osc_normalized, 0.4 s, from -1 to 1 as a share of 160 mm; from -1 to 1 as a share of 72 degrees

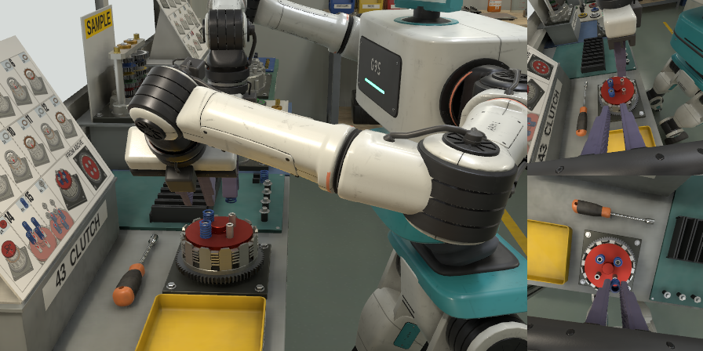R 392 12 145, -1 -1 -100, -19 -98 1, 19. L 451 157 196, -15 -69 -71, -98 20 0, 20. Base. Camera 484 970 549, -14 -92 -37, -99 15 0

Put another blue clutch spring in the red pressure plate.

[0.033, 0.215, -0.117, -0.001, 0.000, -0.011, 0.80, 0.000, 0.000, 0.000, 0.000, 0.000, 0.000, 0.69, 0.000, 0.000, 0.000]
